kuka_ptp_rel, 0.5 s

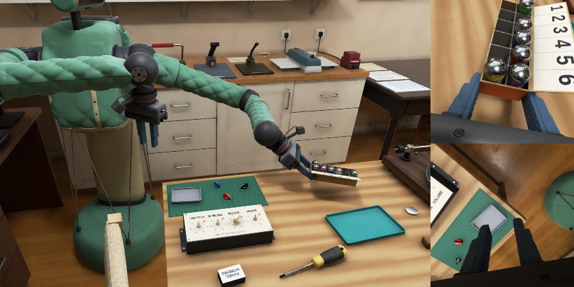R joints 100 -5 -86 85 -81 94 -60, 631 350 248, 0 -1 -100, -48 -88 1, 29. L joints -28 64 34 112 18 -86 75, 546 884 67, 25 75 -61, 95 -31 1, 51. Torso joints 582. Camera 1414 499 677, -87 5 -49, 5 100 0

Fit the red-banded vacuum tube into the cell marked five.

R: PTP_REL {A1 0.06, A2 0.06, A3 0.05, A4 0.13, A5 0.02, A6 0.02, A7 0.09}
L: PTP_REL {A1 5.14, A2 1.87, A3 -7.08, A4 -7.79, A5 -1.88, A6 -4.33, A7 8.60}
L: GRIP(42.4)
